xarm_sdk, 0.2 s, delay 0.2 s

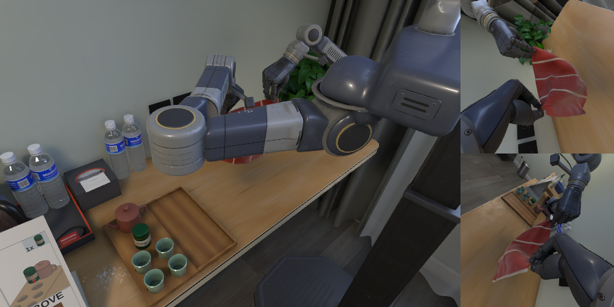R 440 -94 1023, 17 -1 -99, 11 99 1, 0, tips 14 38 125, 24 48 125, 5 48 125, -10 42 56, -22 42 51. L 485 102 1023, 42 3 -91, -9 100 -1, 0, tips 14 -39 125, 16 -54 126, 6 -45 63, -10 -43 56, -22 -42 51. Base. Camera -76 690 1472, 53 -59 -61, -72 -69 4
right.set_servo_cartesian([440.0, -94.1, 1023.4, 179.3, 9.7, 173.7])
right.set_gripper_position(0)
right.move_thumb(13.9, 38.2, 125.0)
right.move_index(24.3, 48.4, 125.1)
right.move_middle(4.9, 47.6, 125.5)
right.move_ring(-10.4, 42.5, 56.1)
right.move_little(-21.9, 41.9, 50.9)
left.set_servo_cartesian([484.9, 101.5, 1022.8, -179.2, 24.9, -174.4])
left.set_gripper_position(0)
left.move_thumb(13.9, -38.8, 125.2)
left.move_index(16.2, -53.7, 126.2)
left.move_middle(6.1, -44.7, 62.6)
left.move_ring(-9.8, -43.5, 55.8)
left.move_little(-21.8, -41.7, 50.6)
base.move(0.0, 0.0, 0.0)

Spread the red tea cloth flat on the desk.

right.set_servo_cartesian([392.7, -62.5, 1026.5, 179.6, 12.5, 181.6])
right.move_thumb(16.9, 59.4, 116.9)
right.move_index(21.0, 39.5, 121.4)
right.move_middle(4.7, 39.1, 120.3)
right.move_ring(-10.6, 42.8, 56.0)
right.move_little(-21.5, 41.9, 50.8)
left.set_servo_cartesian([427.3, 148.8, 1025.7, -179.5, 19.8, -172.5])
left.move_thumb(16.7, -59.7, 117.5)
left.move_index(20.0, -33.8, 118.2)
left.move_middle(6.1, -44.7, 62.5)
left.move_ring(-9.9, -43.7, 55.5)
left.move_little(-21.5, -41.7, 50.6)
base.move(0.0, 0.1, 0.0)
